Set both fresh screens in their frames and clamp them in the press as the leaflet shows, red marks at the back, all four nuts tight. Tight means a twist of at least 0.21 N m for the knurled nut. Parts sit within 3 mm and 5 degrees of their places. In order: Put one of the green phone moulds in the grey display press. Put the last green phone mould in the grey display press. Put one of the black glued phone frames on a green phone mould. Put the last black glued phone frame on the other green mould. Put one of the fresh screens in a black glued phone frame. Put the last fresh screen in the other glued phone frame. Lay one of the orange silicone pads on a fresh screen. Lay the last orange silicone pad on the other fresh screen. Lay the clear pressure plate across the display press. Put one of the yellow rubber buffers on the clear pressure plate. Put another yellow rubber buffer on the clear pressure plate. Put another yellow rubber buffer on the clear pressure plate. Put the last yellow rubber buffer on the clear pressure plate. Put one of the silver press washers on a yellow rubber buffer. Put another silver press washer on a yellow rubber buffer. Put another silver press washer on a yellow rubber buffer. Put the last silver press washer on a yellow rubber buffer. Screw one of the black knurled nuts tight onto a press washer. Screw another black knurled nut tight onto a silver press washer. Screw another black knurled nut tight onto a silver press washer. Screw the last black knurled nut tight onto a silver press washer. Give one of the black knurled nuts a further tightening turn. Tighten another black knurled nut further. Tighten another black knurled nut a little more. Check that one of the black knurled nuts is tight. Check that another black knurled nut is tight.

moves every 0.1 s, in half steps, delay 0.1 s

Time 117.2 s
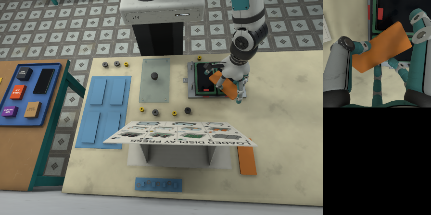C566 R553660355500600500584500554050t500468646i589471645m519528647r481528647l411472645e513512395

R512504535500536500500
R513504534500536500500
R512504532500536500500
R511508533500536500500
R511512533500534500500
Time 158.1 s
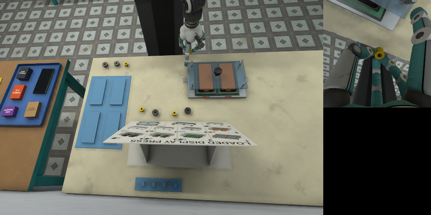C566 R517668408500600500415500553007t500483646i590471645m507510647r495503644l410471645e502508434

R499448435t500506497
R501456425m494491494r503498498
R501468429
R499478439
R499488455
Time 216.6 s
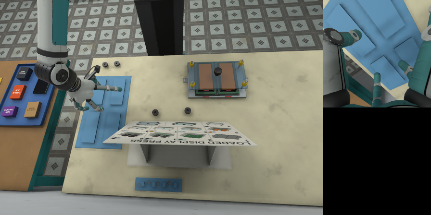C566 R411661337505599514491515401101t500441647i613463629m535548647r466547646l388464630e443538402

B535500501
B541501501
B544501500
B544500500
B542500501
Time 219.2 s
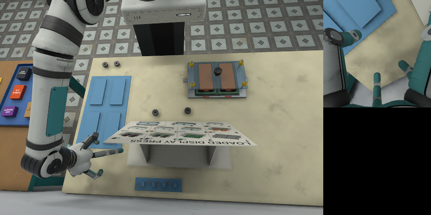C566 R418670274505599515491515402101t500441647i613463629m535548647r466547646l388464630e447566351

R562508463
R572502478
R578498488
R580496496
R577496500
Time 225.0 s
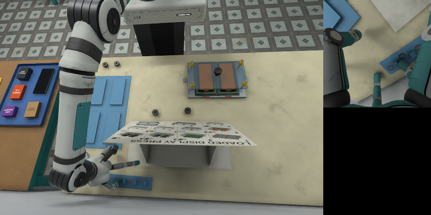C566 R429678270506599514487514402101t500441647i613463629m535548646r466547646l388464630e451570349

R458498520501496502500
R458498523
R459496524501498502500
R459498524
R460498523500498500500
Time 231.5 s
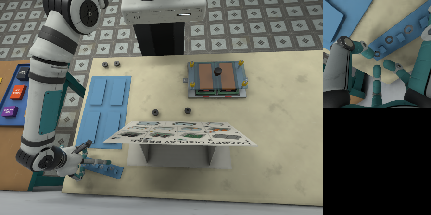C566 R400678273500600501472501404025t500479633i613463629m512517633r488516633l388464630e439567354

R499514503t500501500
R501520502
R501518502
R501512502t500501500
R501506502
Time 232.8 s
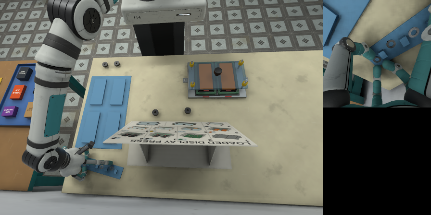C566 R400683273500600501472500404019t500483632i613463629m510514632r490514632l388464630e438571354

Rt500505500m497496500r503496500
Rt500505500r502497500
Rt500500501m500500501r500500501
Rt500502498i498501502m499499498r501498498l501500501
Rt500503497i495502504m498498497r502497497l504501504
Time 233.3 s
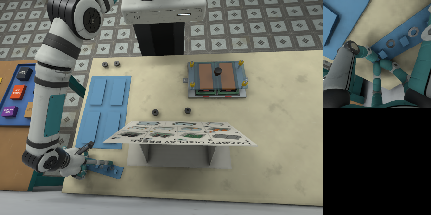C566 R400683273500600500472500404010t500487633i613463629m508511633r492511633l388464630e438571354

Ri494502505l507502506
Ri494502505m498497498l507502506
R501498502i494502504l506502505
R501488502i494502505l505502504
R499474503
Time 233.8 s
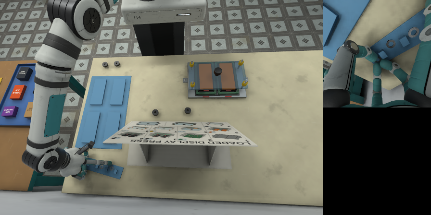C566 R400683273500600501472501404010t500487633i606466634m508511632r493511632l395466636e438571354

R499462503i495502504
R501454502i494502504l502501501
R501444502i494502504
R501434502i494502504l502501501
R501424502i495502503l504501502
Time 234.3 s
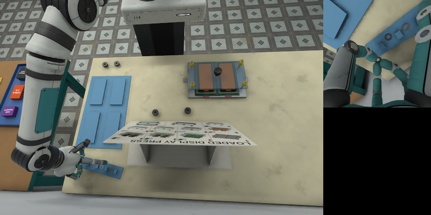C566 R400671273500600500472500404010t500487633i598468641m508511632r493511632l400468639e439561355

R501414502l505501503
R501404502
R502398504t500504497l504501502
R503394505
R507398512
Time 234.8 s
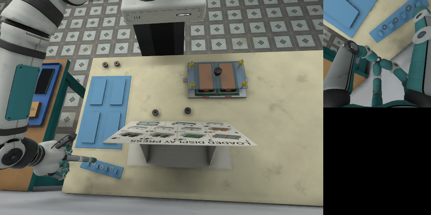C566 R400646273500600500472500404010t500487633i594470643m508511632r493511632l405469642e441546360

R521420539
R535444565
R549464583
R554478589
R557488590
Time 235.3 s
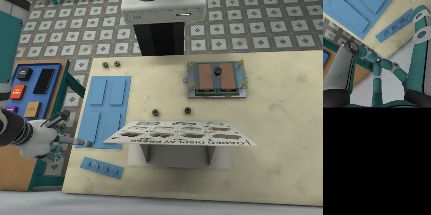C566 R410630290499600500472500404010t500487633i594470643m508511632r493511632l407469643e449522374

R559494589
R562498587
R564502586
R567504584
R570506581
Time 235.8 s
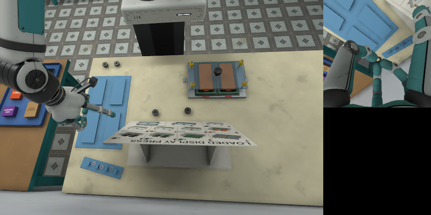C566 R425630312499600500472500404010t500487633i594470643m508511632r493511632l407469643e458507390

R573508577
R575510573
R579510571
R581512568
R583514562
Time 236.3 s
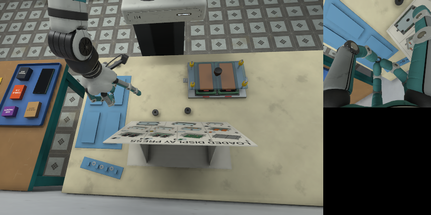C566 R446633332499600500472500404010t500487633i594470643m508511632r493511632l407469643e468499403

R586516559
R588518555
R590518550
R592520546
R592522541
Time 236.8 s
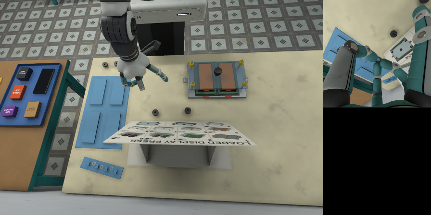C566 R470638346499600500472500404010t500487633i594470643m508511632r493511632l407469643e475496411

R593524539
R595526533m497498498
R596530531
R594534527
R592540519
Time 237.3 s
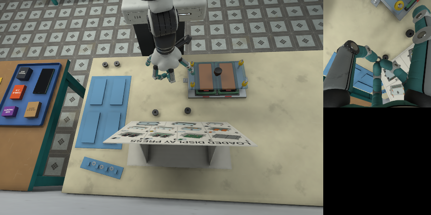C566 R496645356499600500472500404010t500488632i594470643m508511633r493511632l407469643e484497408

R588544512
R574546503
R557546497
R534542496
R515534499
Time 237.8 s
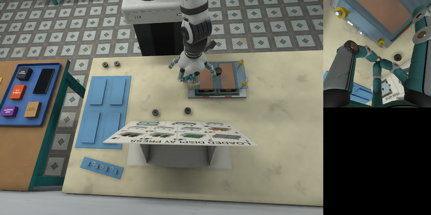C566 R517659358499600501472500404010t500488632i594470643m508511633r493511632l407469643e496504396

R503518501
R498506501
hold
hold
hold
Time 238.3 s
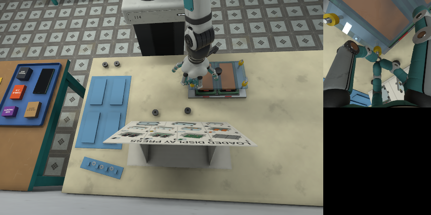C566 R518662358500600501472500404010t500488632i594470643m508511633r493511632l407469643e498506394

hold
hold
R496498500
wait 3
R497506504
R498512505
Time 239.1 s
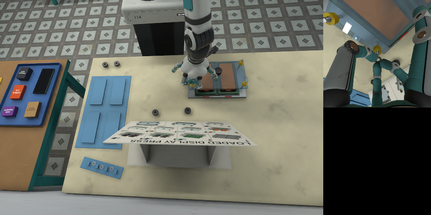C566 R517662358500600500472500404010t500488632i594470643m508511633r493511632l407469643e498506393

R497514504
R498510501
R498510501
R497510504
R497510504
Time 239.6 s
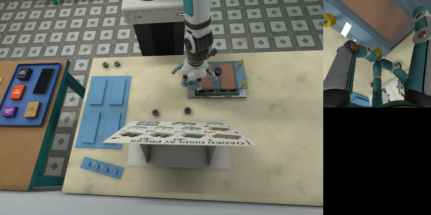C566 R517666358500600501472500404010t500488632i594470643m508511633r493511632l407469643e499508390

R498508501
R498506501
R499504503
R499502503
hold
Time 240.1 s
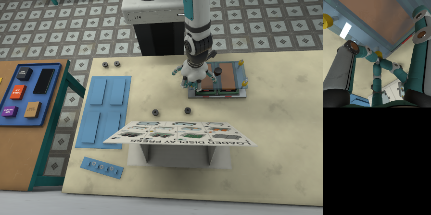C566 R517668358500600501472500404010t500488632i594470643m508511633r492511633l407469643e500509389

hold
Rt500502498m497498498r502497498
R496496502t500501499m499499499r501499499
R496494502t500499500m501500500r500501500
R498492501m501501500r499501500
R499480503t500499500
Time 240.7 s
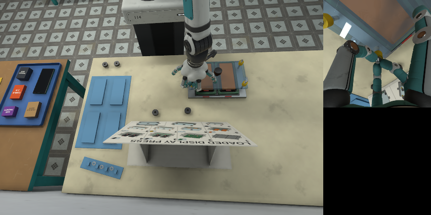C566 R517666358500600500472500404012t500487632i594470643m509512633r492511632l407469643e500509389

R499464503t500496500i508497495m502503500r497503500l492497495
R497442504t500492500i512496492m504506500r496506500l487496491
R498422501i513496491m504505500l485495490
R498406501i511496492r497504500l488496491
R496398502i508497494l493498494
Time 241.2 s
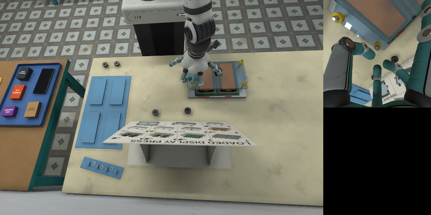C566 R517650358500600500472500404026t500479632i607466634m512517632r488517632l391464632e492500404

R496396500i505498495l497499497
R488400495l496499496
R461420478i501500498l496499496
R432444461500498500500i502499498
R416460449500496500500i502499498l496499496
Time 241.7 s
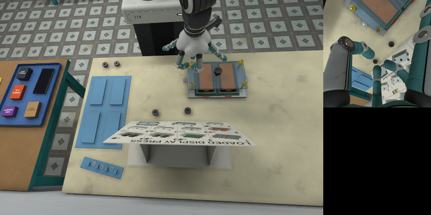C566 R509626354500600500473500404027t500479632i609465633m513517633r487517632l390464632e481494422

R412468445l496499496
R412474441501496502500i504499496
R413478440
R414480437499498503500i504499496
R414482437499498503500i502499498
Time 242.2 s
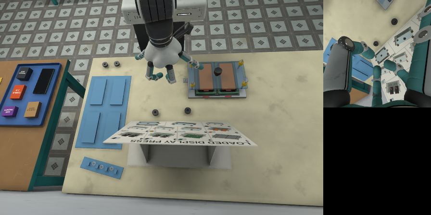C566 R487619337501600500475501403027t500479632i609465633m513517633r487518632l390465632e478495418

R415484434499496503500
R417484433
R418486431498498501500i504499496
R419486432500496500500
R420488431
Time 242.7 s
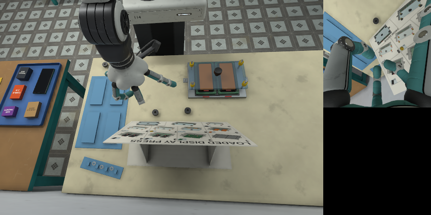C566 R465615319501600501479501402027t500479632i609465633m513517633r487518632l390465632e473498404

R423488428498498501500i502499498
R425490427498498501500
R426490429499498503500
R426492429499496503500i504499496
R427492426
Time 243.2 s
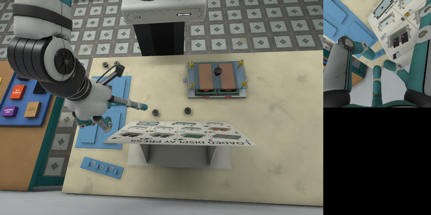C566 R444612298500600501481501402027t500479632i609464633m513517633r487518632l390465632e465507388

R428494425498498501500
R430496424i502499498
R432500423498498501500
R435508424
R442526433498498501500i504499496
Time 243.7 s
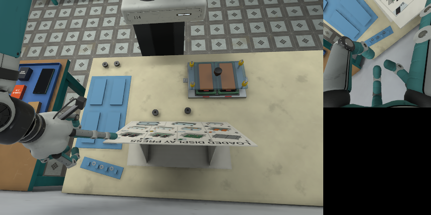C566 R425613276500600501483501401027t500479632i608464633m513517633r487518632l390465632e456523370

R457548448
R476576472
R492596493i502499498
R502602504
R502602504
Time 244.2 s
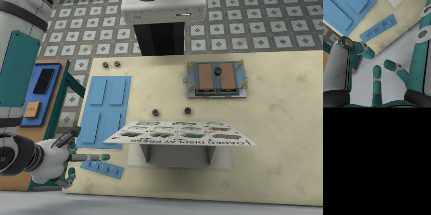C566 R419634269500600501484501401027t500479632i608464633m513517633r487518632l390465632e451539360

R501604502i504499496
R501604502
R501600502
R500598504
R500590504
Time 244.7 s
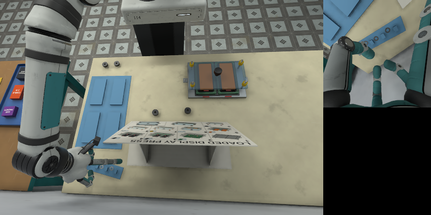C566 R419663269500600501484501401027t500479632i609465633m513517633r487518632l390465632e449552354

R499576503
R500560500
R501546502
R501522502
hold
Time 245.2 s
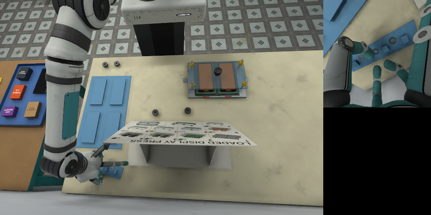C566 R419678269500600500484500401027t500479632i609465633m513517633r487518632l390465632e448562351

hold
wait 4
R502498504
hold
hold
hold
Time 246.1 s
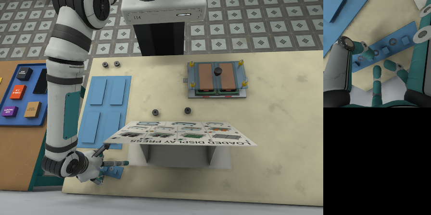C566 R419678269500600500484500401027t500479632i609465633m513517633r487518632l390465632e448562351

R501510502
R501520502
R501520502
R498514501
R498508501
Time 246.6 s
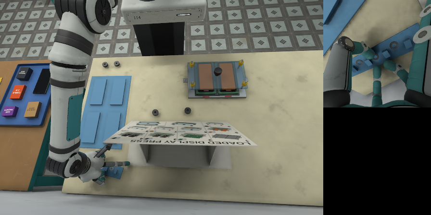C566 R419682269500600500484500401027t500479632i609465633m513517633r487518632l390465632e448565351

R499506503
hold
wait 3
Rt500503500m498497500r502497500l497499497
Rt500507500m496495500r504495500
Rt500510500m494492500r506492500
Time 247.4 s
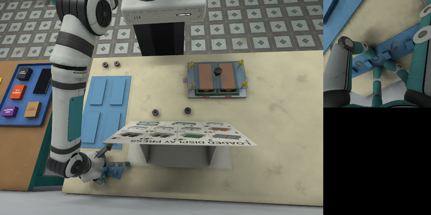C566 R419683269500600500484500401022t500482632i609465633m511516632r489516632l390465632e448566351

Rt500501499m499499499r501499499
Rt500503498i502499498m498497498r502497498l499500499
Rt500503498i498501501m498497498r502497498l503501502
R501498502i496501503l505501504
Ri496501504l504501503
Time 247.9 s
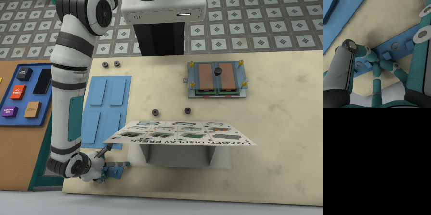C566 R420683269500600500483500401011t500487632i607465635m508511632r492511632l395466636e448566351

Ri496501503l502500501
Rl501500500
hold
R501492502i494502504
R501480502
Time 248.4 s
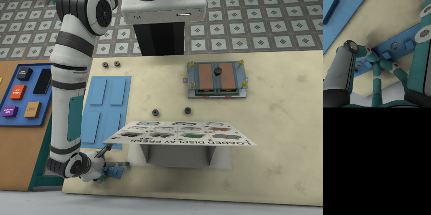C566 R420682269500600501483501401011t500487632i604466636m508511632r492511632l400467640e448565351

R501466502i494502504
R498454501i494502504l497499498
R499446503
R501438502
R501426502
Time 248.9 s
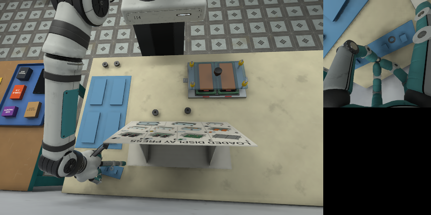C566 R419672269500600500484500401011t500487632i596469642m508511632r492511632l400467640e449556353

R501416502
R499406503
R499396503
R499392503
R501392502
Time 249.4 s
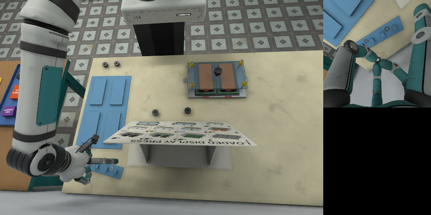C566 R419647269499600500484500401011t500487632i596469642m508511632r492511632l400467640e450542358

R501392502
R501390502
R511394508
R527402517
R550418530502502499500
